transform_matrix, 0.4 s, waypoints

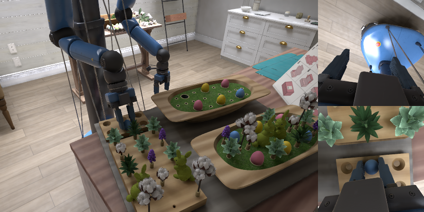R 391 -275 849, 39 -16 -91, -39 -92 0, 33. L 198 220 682, 0 0 -100, 0 -100 0, 94. Base. Camera 826 -700 1339, -47 68 -57, 81 59 2
right matrix: 0.835 -0.388 0.391 0.391 -0.352 -0.922 -0.163 -0.275 0.423 -0.002 -0.906 0.849; gripper: 0.033
left matrix: 1.000 0.000 -0.001 0.198 0.000 -1.000 0.000 0.220 -0.001 0.000 -1.000 0.682; gripper: 0.094
base: 0.000 0.000 0.000

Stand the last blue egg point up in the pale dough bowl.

right matrix: 0.835 -0.389 0.390 0.391 -0.353 -0.921 -0.163 -0.275 0.423 -0.001 -0.906 0.854; gripper: 0.031
